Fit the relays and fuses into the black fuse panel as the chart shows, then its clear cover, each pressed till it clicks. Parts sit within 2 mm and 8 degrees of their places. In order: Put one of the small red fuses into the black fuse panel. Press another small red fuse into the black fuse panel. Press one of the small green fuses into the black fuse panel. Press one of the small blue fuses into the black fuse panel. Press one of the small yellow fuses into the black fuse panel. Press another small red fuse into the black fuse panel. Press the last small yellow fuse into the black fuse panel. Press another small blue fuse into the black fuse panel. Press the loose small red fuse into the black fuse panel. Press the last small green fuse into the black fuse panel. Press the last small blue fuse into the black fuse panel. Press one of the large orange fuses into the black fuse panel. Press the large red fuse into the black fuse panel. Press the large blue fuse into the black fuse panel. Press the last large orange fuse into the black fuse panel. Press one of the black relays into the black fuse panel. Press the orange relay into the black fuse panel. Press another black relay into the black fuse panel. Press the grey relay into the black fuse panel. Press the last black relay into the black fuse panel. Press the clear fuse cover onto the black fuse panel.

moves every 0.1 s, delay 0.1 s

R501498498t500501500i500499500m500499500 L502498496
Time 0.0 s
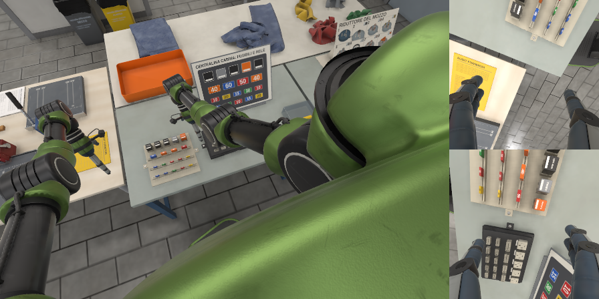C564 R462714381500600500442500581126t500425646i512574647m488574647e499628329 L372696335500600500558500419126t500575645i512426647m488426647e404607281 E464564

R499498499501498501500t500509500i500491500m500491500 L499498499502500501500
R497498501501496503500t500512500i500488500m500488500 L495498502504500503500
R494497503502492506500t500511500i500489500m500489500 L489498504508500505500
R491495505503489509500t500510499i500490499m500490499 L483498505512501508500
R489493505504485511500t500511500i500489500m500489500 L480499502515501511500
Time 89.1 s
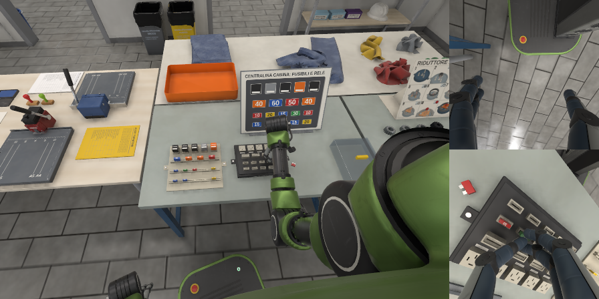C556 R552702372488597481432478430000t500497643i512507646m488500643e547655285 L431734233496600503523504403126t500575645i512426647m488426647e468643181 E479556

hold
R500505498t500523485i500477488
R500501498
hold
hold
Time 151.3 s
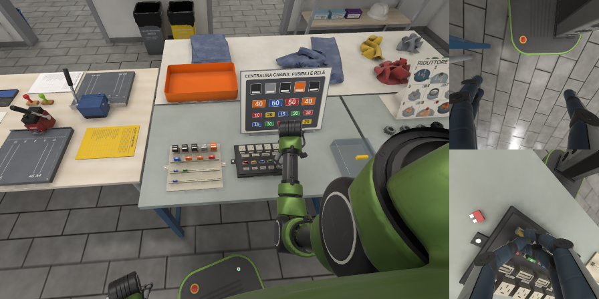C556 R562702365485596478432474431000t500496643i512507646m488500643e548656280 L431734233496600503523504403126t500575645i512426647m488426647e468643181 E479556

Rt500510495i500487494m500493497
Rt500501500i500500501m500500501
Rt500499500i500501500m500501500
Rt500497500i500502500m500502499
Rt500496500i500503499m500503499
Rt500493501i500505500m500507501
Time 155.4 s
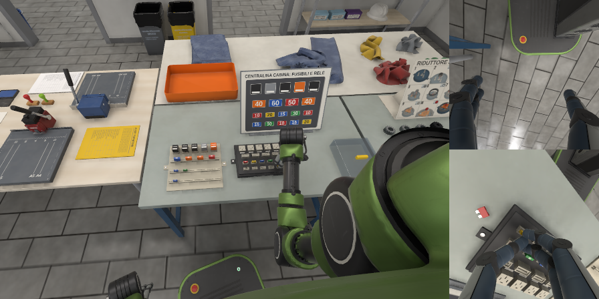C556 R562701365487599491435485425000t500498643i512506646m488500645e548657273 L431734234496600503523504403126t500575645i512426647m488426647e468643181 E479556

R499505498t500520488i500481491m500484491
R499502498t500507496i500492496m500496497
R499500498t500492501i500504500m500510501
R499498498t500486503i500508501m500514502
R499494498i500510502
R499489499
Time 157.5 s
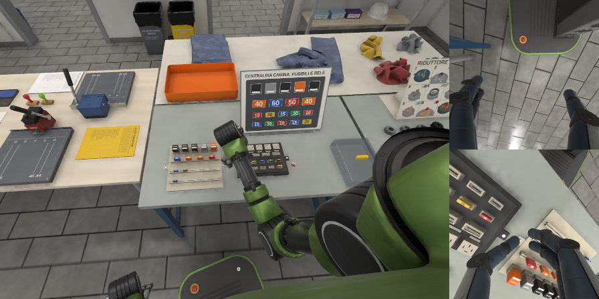C556 R504694363488599491435485425013t500484646i512515646m488514647e539655280 L431734233496600503523504403126t500575645i512426647m488426647e468643181 E479556

R428499496
R428499497
R429499497
R429499497
R429499497
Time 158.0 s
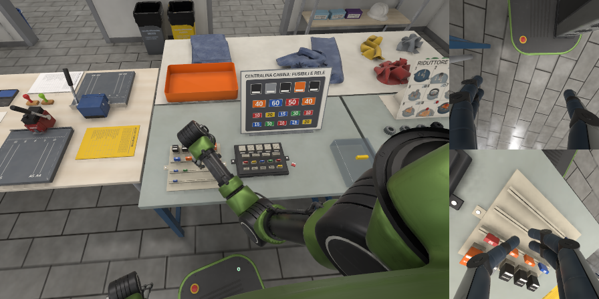C556 R475694363488599490435485426013t500484646i512515646m488514647e526651288 L431734233496600503523504403126t500575645i512426647m488426647e468643181 E479556

R430500496
R433503497
R446513497
R462523498
R479528498
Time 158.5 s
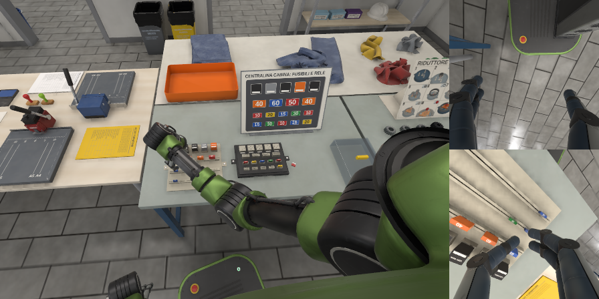C556 R448696362488599490435485425013t500484646i512515646m488514647e509642296 L431734233496600503523504403126t500575645i512426647m488426647e469643181 E479556

R491527499
R498520499
R501513500
hold
hold
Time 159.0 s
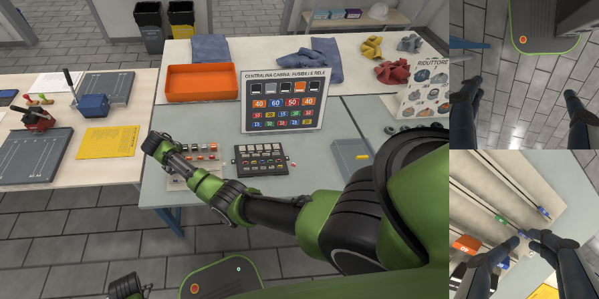C556 R444705362487599490435484425013t500484646i512515646m488514647e505640298 L431734233496600503523504403126t500575645i512426647m488426647e469642181 E479556

hold
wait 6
Rt500505500i500496501m500494500
hold
Rt500505500i500496500m500494500
Rt500505500i500494500m500494500
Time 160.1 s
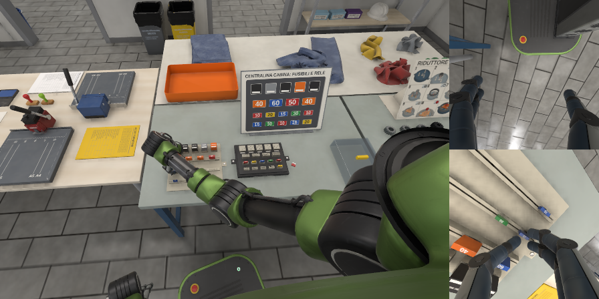C556 R444706362487599490435484426007t500487646i512513647m488511647e505640298 L431734233496600503523504403126t500575645i512426647m488426647e469643181 E479556

Rt500505500i500494500m500495500
Rt500505500i500494500
R501497499t500503498i500497498m500497498
R501493499t500508496i500493496m500494497
R502485499t500513493i500488494m500490495
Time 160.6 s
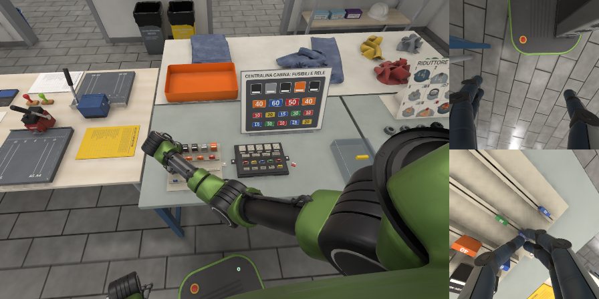C556 R444706362487599490435484426000t500492646i512508648m488505647e505640298 L431734233496600503523504403126t500575645i512426647m488426647e469643181 E479556

R503476499t500514493i500487494m500490495
R511471499i500487494m500490495
R524471500499501500500i500486494
R541477500
R555486501498501500500
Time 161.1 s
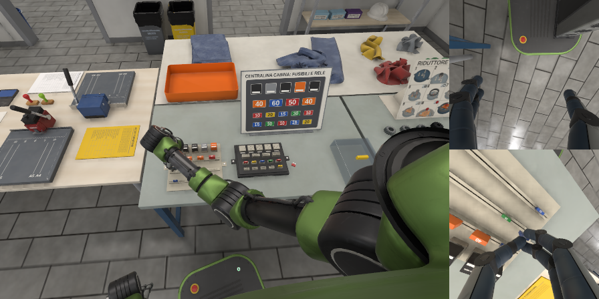C556 R447697362487599491435484426000t500495644i512508647m488501645e508642297 L431734233496600503523504403126t500575645i512426647m488426647e469643181 E479556

R565494501m500492496
R570498501498500500500
R571500501498500500500
R571500502
R571500502498501500500
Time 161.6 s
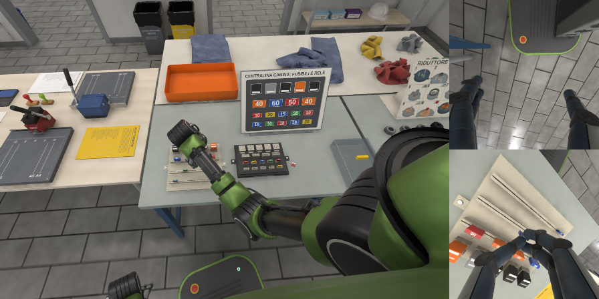C556 R469693362486598489434482427000t500495644i512508647m488501645e523650291 L431734233496600503523504403126t500575645i512426647m488426647e469643181 E479556

R571500501
R570499501498501499500
R571500501
R570499501498500499500
R570500501
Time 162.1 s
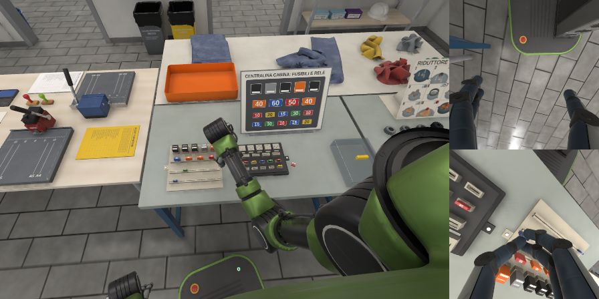C556 R501693363486598486434480428000t500495644i512508647m488501645e536654284 L431734233496600503523504403126t500575645i512426647m488426647e468643181 E479556

R570499501498501500500
R570500501
R570500501499501499500
R569500501499500499500
R565500501498500499500
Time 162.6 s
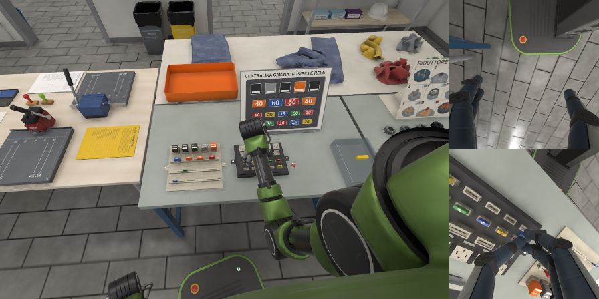C556 R529694363485598483433478429000t500495644i512508647m488501645e543656278 L431734233496600503523504403126t500575645i512426647m488426647e468643181 E479556

R557502501
R545508501
R529514500
R516516499
R506513499
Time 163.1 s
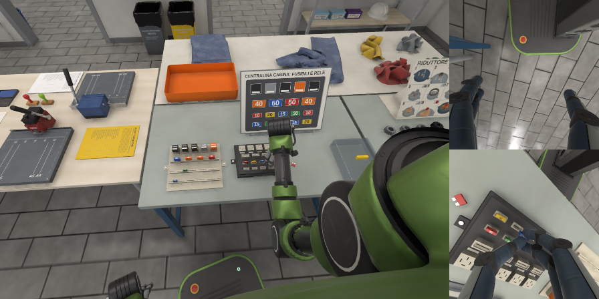C556 R551696364486597481433477429000t500495644i512508647m488501645e546656278 L431734233496600503523504403126t500575645i512426647m488426647e468643181 E479556

R502508499
hold
hold
hold
Rt500511494i500486493
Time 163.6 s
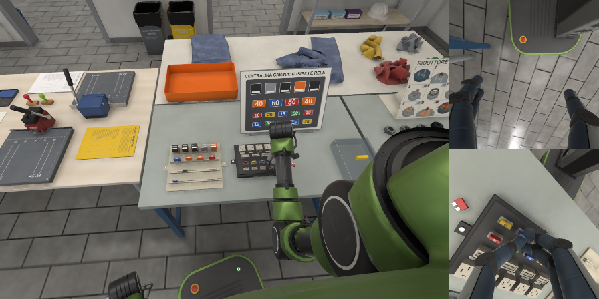C556 R553699364486597481433477429000t500495644i512508647m488501645e547656277 L431734233496600503523504403126t500575645i512426647m488426647e468643181 E479556

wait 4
R499499500
hold
hold
hold
R499500499t500514493i500483492m500490495
R498501499501500499500t500522487i500477487m500483490
R498502499t500523486
R498503499i500477487
R499503499501500500500
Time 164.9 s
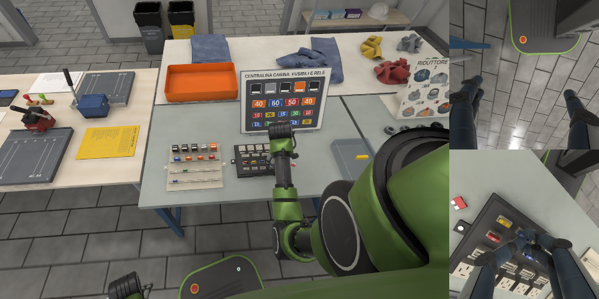C556 R552700364487597482433478429000t500495644i512507646m488499644e547656276 L431734233496600503523504403126t500575645i512426647m488426647e468643181 E479556

R499503499t500522487
R499502499i500476486
R499502500
hold
R500501501
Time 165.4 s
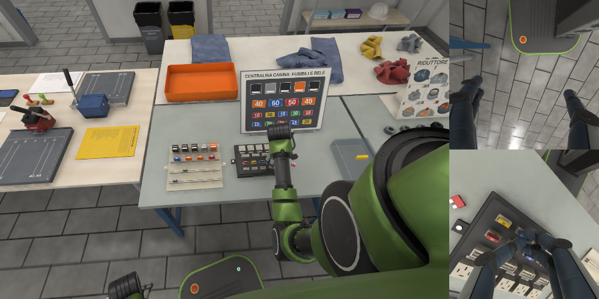C556 R552701364487598483433479429000t500496643i512507646m488499644e547656276 L431734233496600503523504403126t500575645i512426647m488426647e468643181 E479556

R501501500
hold
R501503499
R500506499
R500509499
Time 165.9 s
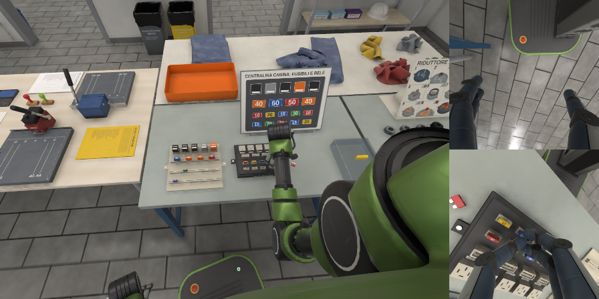C556 R552701364487598483433478429000t500496643i512507646m488499644e547656276 L431734233496600503523504403126t500575645i512426647m488426647e468643181 E479556

R500511499
R500511499
R500508499t500520488i500475486
R500504499t500522486i500478489
R500501499
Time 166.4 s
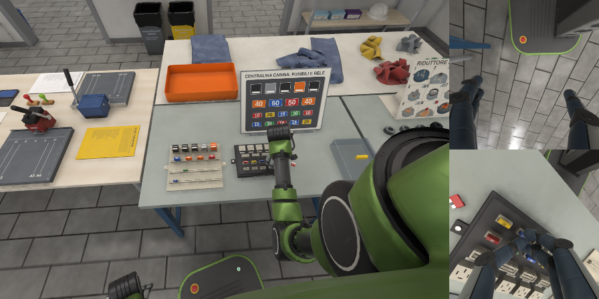C556 R552702365487598483433479429000t500497643i512508646m488499644e547656277 L431734234496600503523504403126t500575645i512426647m488426647e468643181 E479556

R500500499
hold
hold
hold
R500499499
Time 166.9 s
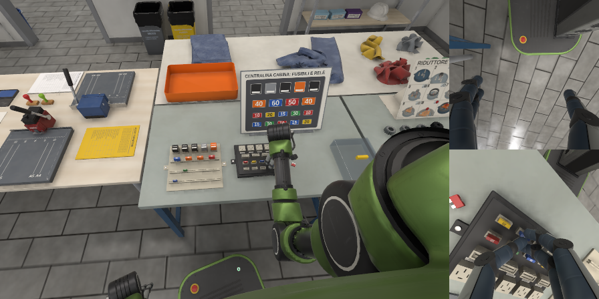C556 R552702364487598483433478429000t500497643i512508646m488499644e547656276 L431734233496600503523504403126t500575645i512426647m488426647e468643181 E479556

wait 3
R500500499t500514493i500486494m500490495
Rt500502499i500497499m500498499
R500501499t500499500i500501500m500501500
Rt500497500i500502500m500503500
Rt500496499i500503499m500504499
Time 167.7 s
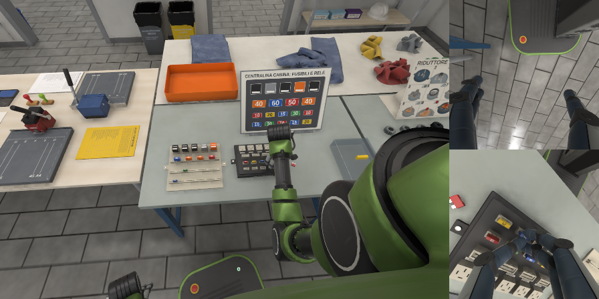C556 R552702364487598483433479429000t500495643i512509647m488501645e547656276 L431734233496600503523504403126t500575645i512426647m488426647e468643181 E479556

Rt500493500i500506500m500509500
Rt500492502i500506500m500511502
Rt500492503m500510502
Rt500493503i500501500m500506502
R500499500t500497501i500499500
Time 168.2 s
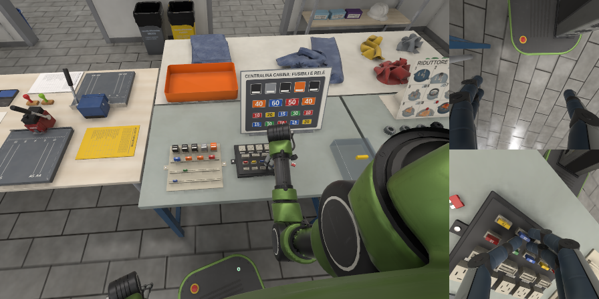C556 R552702364487598483433478429009t500487644i512515646m488511646e547656276 L431734233496600503523504403126t500575645i512426647m488426647e468643181 E479556

Rt500499501
R500498500
R500497499502500500500t500499501
R500496499506498500500
R500495498508497500500
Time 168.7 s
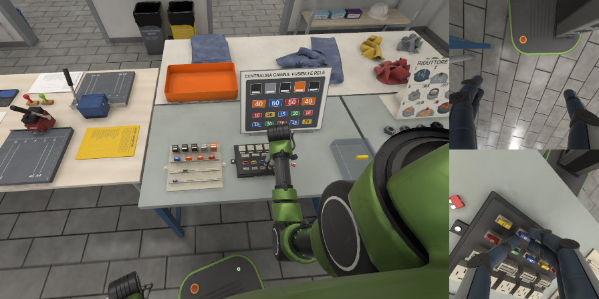C556 R552702364487598483433479429013t500484646i512515646m488514647e547656276 L431734233496600503523504403126t500575645i512426647m488426647e468643181 E479556

R499493498507497500500
R499492499
R499493499t500500499
hold
hold
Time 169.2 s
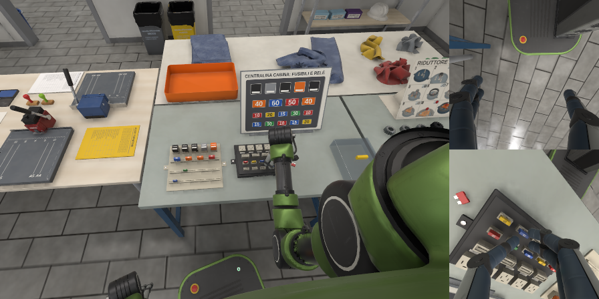C556 R552699364487599491435485426013t500484646i512515646m488514647e547657272 L431734233496600503523504403126t500575645i512426647m488426647e468643181 E479556

hold
Rt500502500i500498500m500498500
Rt500504500i500496500m500495500
hold
Rt500504500i500496500m500495500
Rt500504500i500496500m500495500
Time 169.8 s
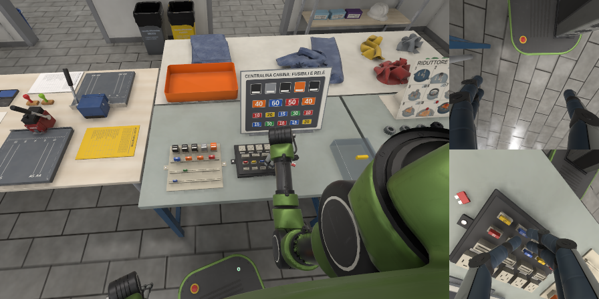C556 R552699364487599491435484426006t500487645i512511646m488510647e547657272 L431734233496600503523504403126t500575645i512426647m488426647e468643181 E479556

Rt500504500i500496500m500495500
Rt500504500i500496500
Rt500504500i500496500
Rt500504498i500497498m500496498
R500501499t500513493i500490495m500488494
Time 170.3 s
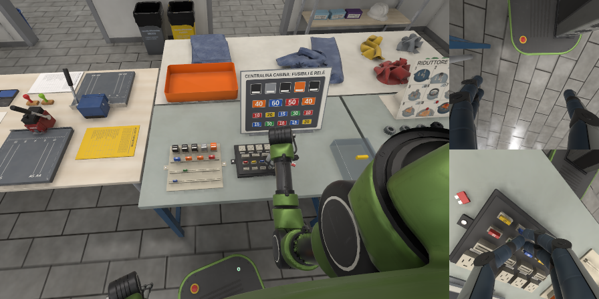C556 R552699364487599491435484426000t500493645i512506646m488505647e547657272 L431734233496600503523504403126t500575645i512426647m488426647e468643181 E479556

R500503499t500521487i500483491m500481490
R500505499t500518490i500485493m500483492
R500506499t500521487i500482491m500483490
R500508499t500523486i500480490m500482490
R500509499t500522486i500480489
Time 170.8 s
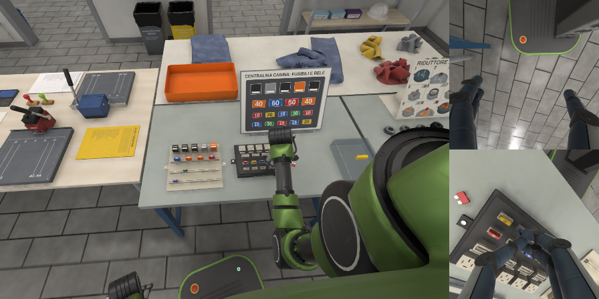C556 R552700364487599491435485426000t500497643i512505645m488500645e547657272 L431734233496600503523504403126t500575645i512426647m488426647e468643181 E479556

R500510499
R499511498
hold
hold
hold
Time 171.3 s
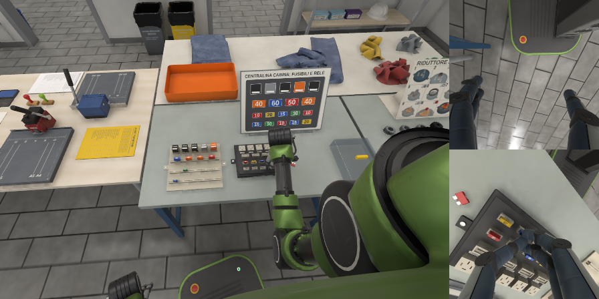C556 R552701365488599491435485425000t500497642i512505646m488499645e547657272 L431734234496600503523504403126t500575645i512426647m488426647e468643181 E479556

R499505499t500520488i500481490m500484491
R499502499t500510494i500490494m500494495
R499500499t500495501i500502500m500508501
R499498499t500488503i500509501m500515502
R499494499t500486504i500510502
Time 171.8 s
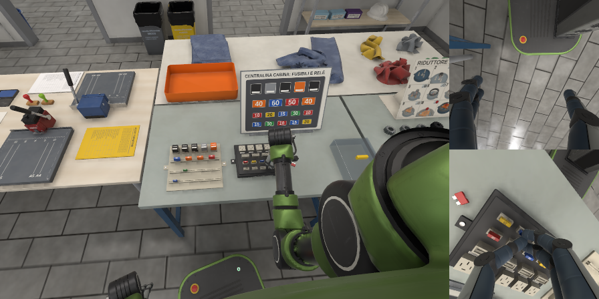C556 R552701364487599490435484426000t500496642i512505645m488503645e546657271 L431734233496600503523504403126t500575645i512426647m488426647e468643181 E479556

R500488499t500490503i500510502
R501483499t500496501i500504501
R505481500i500501500
R515483502502496498500
R528487505504492496500
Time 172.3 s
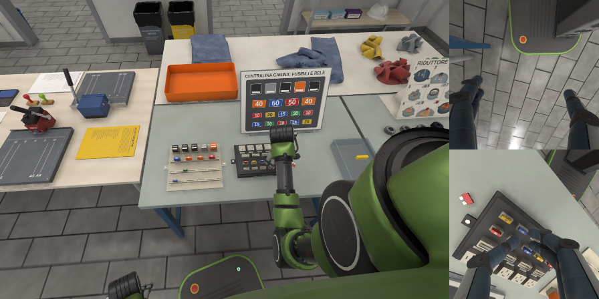C556 R553695364487599491435485426014t500484646i512515647m488514647e547657272 L431734233496600503523504403126t500575645i512426647m488426647e468643181 E479556

R541493507506488494500
R551496508506487493500
R552499508507486493500
R549499508506487493500
R540500506505491495500
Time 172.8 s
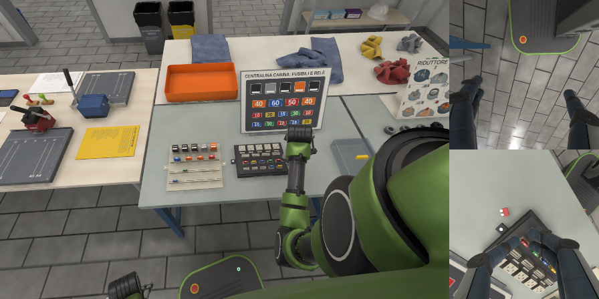C556 R571693367496600497448495415014t500484646i512515647m488515647e548657272 L431734233496600503523504403126t500575645i512426647m488426647e468643181 E479556

R532499505
R521499503
R513499502
hold
hold
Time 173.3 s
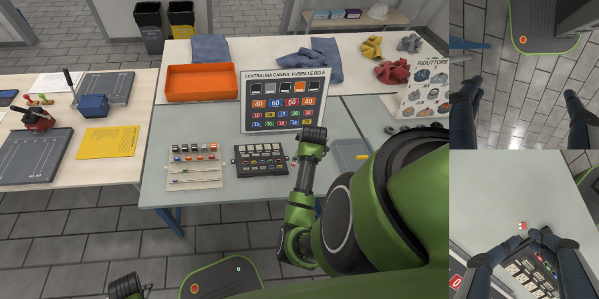C556 R582693369500600500453500412014t500484646i512515647m488515647e549657273 L431734233496600503523504403126t500575645i512426647m488426647e468643181 E479556

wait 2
Rt500497501i500503501m500503501
Rt500483504i500517504m500517504
Rt500463505i500533505m500537505
Rt500452500i500549500m500546500
Rt500457496i500540497m500543496
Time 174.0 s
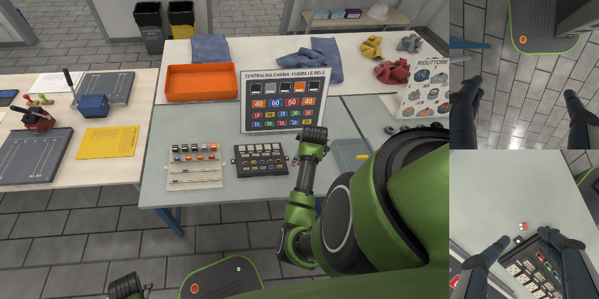C556 R582693369500600500453500412061t500460651i512537652m488538652e550657273 L431734233496600503523504403126t500575645i512426647m488426647e468643181 E479556

Rt500474494i500529494m500528494
Ri500514496m500514496
hold
hold
R500501499t500508500i500491500m500492500
R500502499t500513500i500488500m500488500
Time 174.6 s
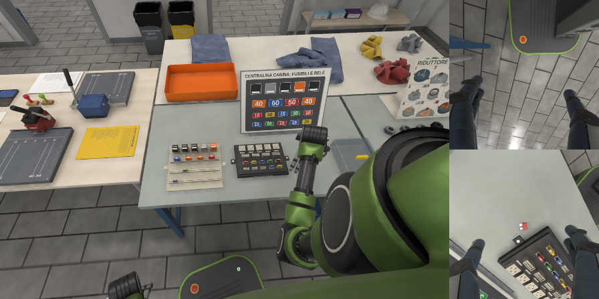C556 R582693369500600500453500412126t500425645i512574647m488573647e550657273 L431734233496600503523504403126t500575645i512426647m488426647e468643181 E479556

R500504499t500512500i500489500m500488500
R500505500t500511500i500489500m500489500
R500506500t500512500i500489500m500489500
R499506499t500512500i500489500m500489500
R499506499t500511500i500489500m500489500
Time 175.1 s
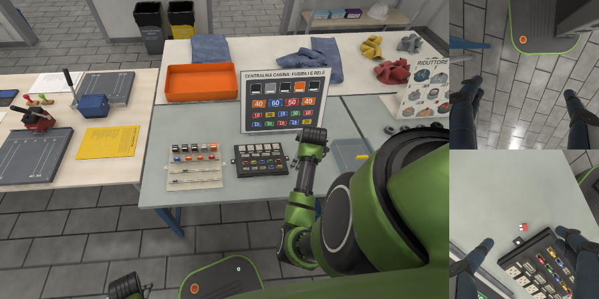C556 R582695369500600500453500412100t500441646i512558647m488558647e549657273 L431734233496600503523504403126t500575645i512426647m488426647e468643181 E479556

R499506499t500511495i500489496m500489496
R500506499t500512490i500489492m500489491
R500506499t500513485i500487486m500487486
R500506499t500512488i500488487m500488487
R500506500t500511493i500489492m500489492
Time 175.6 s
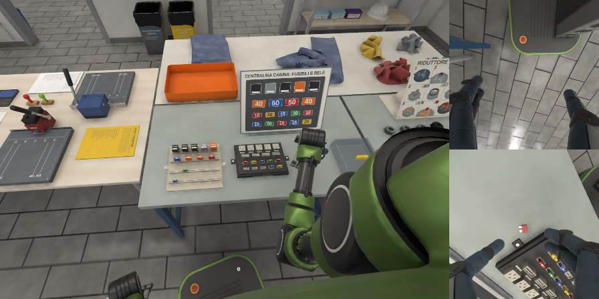C556 R582698369500600500453500412058t500462637i512537639m488537638e549657272 L431734233496600503523504403126t500575645i512426647m488426647e468643181 E479556

R500506500t500510498i500490497m500490497
R500506499t500506497i500496498m500496498
R500505499t500503500i500497500m500497500
R500505499t500505498i500496499m500497499
Rt500510496i500492497m500493498
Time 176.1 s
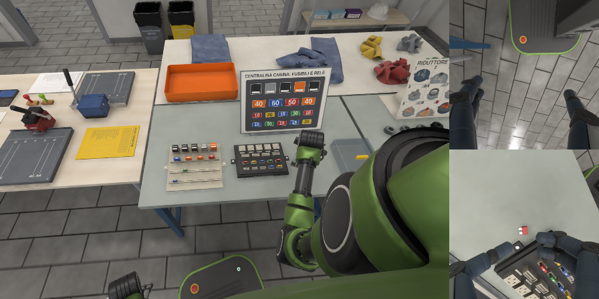C556 R582700369500600500453500412033t500475629i512525630m488525630e549657272 L431734233496600503523504403126t500575645i512426647m488426647e468643181 E479556

Rt500501500i500499500m500499500
Rt500497502i500501501m500500501
hold
hold
R499503499500498500500
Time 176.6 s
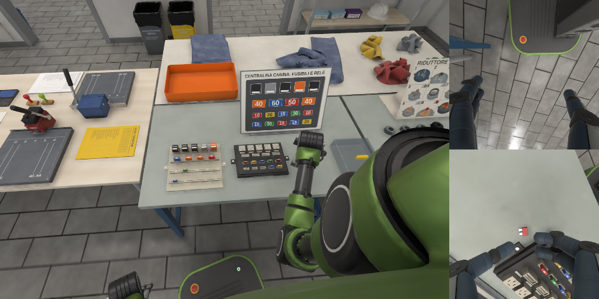C556 R582701369500600500453500412028t500477629i512522631m488522630e549657272 L431734233496600503523504403126t500575645i512426647m488426647e468643181 E479556

R499508499500497500500
R500517499500496500500
R500523500500497500500
R500525500
R500523500500499500500
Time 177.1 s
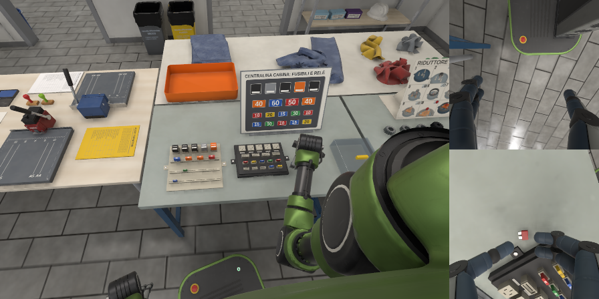C556 R582707369500600500456500410029t500477630i512522631m488522631e549657271 L431734233496600503523504403126t500575645i512426647m488426647e468643181 E479556

R500517499
R500511499
hold
hold
hold
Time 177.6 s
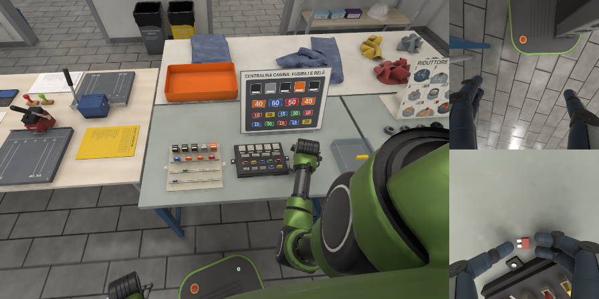C556 R582713369500600500457500410029t500477630i512522631m488522631e549657271 L431734233496600503523504403126t500575645i512426647m488426647e468643181 E479556

hold
R500500500
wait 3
R499500499
hold
hold
Rm500501500
hold
hold
Rt500505500i500495500m500496500
hold
Rt500505500i500495500m500496500
Rt500505500i500495500m500495500
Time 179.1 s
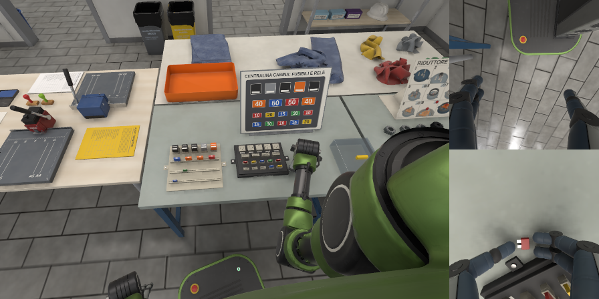C556 R582713369499600500457499410023t500480630i512519631m488520630e549657271 L431734233496600503523504403126t500575645i512426647m488426647e468643181 E479556

Rt500505500i500495500m500495500
Rt500505500i500495500
Rt500505500i500495500m500495500
Rt500505500i500495500m500495500
Rt500505500i500495500
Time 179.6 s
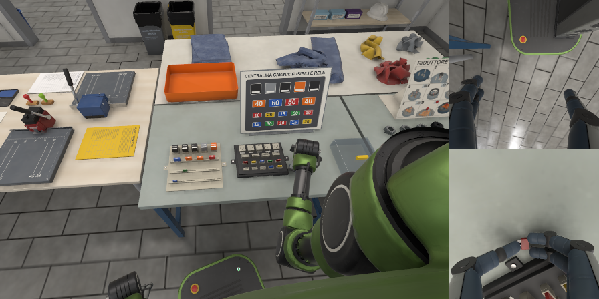C556 R582713369500600500457500410009t500487630i512513631m488513630e549657271 L431734233496600503523504403126t500575645i512426647m488426647e468643181 E479556

Rt500505500i500495500m500495500
Rt500501500i500499500m500495501
Rt500500499i500499499m500495500
R500501499t500502499i500497498m500500499
Rt500505498i500496498m500500499
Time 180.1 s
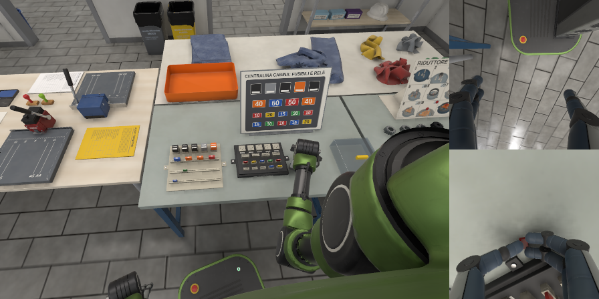C556 R582713369500600500457500410001t500490630i512510632m488506631e549657271 L431734233496600503523504403126t500575645i512426647m488426647e468643181 E479556

Rt500505498m500500499
Ri500495497
hold
R500500500
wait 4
R500496499
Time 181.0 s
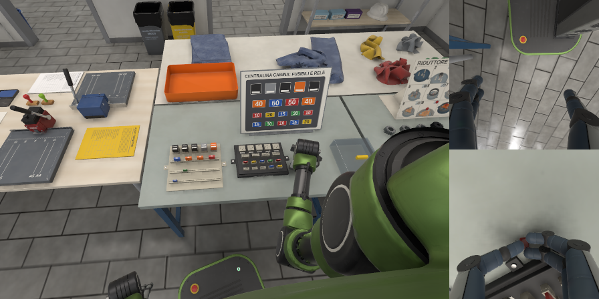C556 R582713370500600500457500410000t500491630i512511632m488506630e549657271 L431734233496600503523504403126t500575645i512426647m488426647e468643181 E479556

R500492499
R500489499
R500487500
R500487500
R500487500
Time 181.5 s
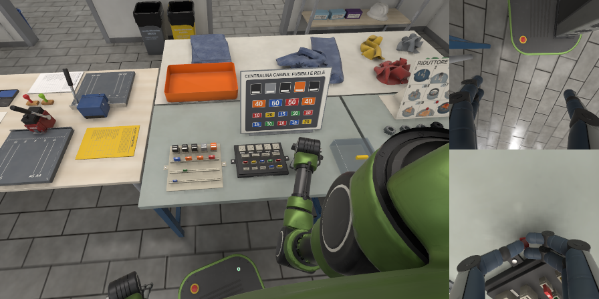C556 R582710369500600500457500410000t500491630i512511632m488506630e549657271 L431734233496600503523504403126t500575645i512426647m488426647e468643181 E479556

R499487499
R500488499
R499491499
hold
hold
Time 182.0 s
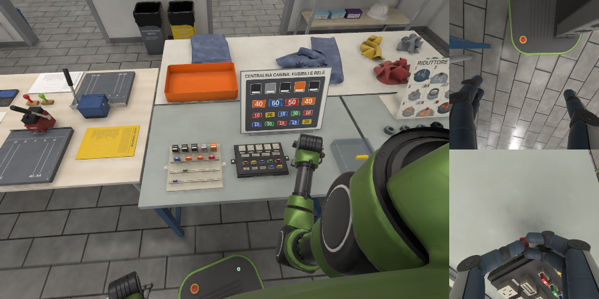C556 R582705369500600500457500410000t500491630i512511632m488506630e549657271 L431734233496600503523504403126t500575645i512426647m488426647e468643181 E479556

hold
hold
R500490500
R500480500
R500465500
R497457500501501501500
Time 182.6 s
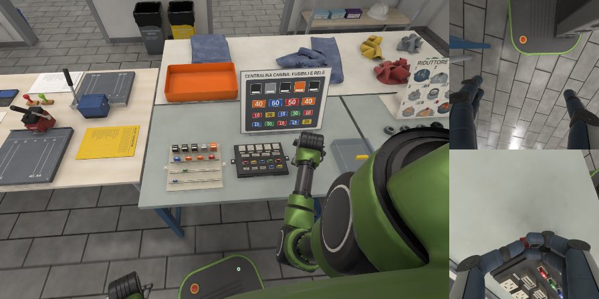C556 R582702370500600500457500410000t500491630i512511632m488506630e549657272 L431734233496600503523504403126t500575645i512426647m488426647e468643181 E479556

R486465504502505506500
R474479509504509512500
R464491513505513517500
R460496515505514519500
R460496515505515519500
